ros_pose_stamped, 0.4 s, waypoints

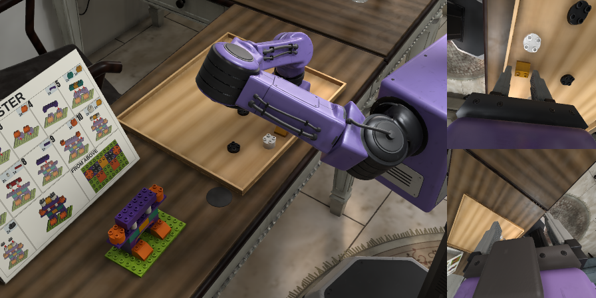R 594 -303 301, 0 0 -100, -52 -85 0, 94. L 395 99 48, 0 0 -100, 97 25 0, 41. Camera -311 977 1069, 51 -49 -71, -69 -73 0
right_pose: {position: {x: 0.5941, y: -0.3032, z: 0.3014}, orientation: {x: 0.962, y: -0.272, z: -0.001, w: 0.001}}
right_gripper: {position: 0.0940}
left_pose: {position: {x: 0.3945, y: 0.0987, z: 0.0483}, orientation: {x: 0.612, y: 0.791, z: 0.002, w: 0.000}}
left_gripper: {position: 0.0408}

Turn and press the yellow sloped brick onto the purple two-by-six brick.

right_pose: {position: {x: 0.5941, y: -0.3027, z: 0.3013}, orientation: {x: 0.962, y: -0.271, z: -0.001, w: 0.001}}
left_pose: {position: {x: 0.3963, y: 0.0988, z: 0.0303}, orientation: {x: 0.611, y: 0.791, z: 0.000, w: -0.001}}
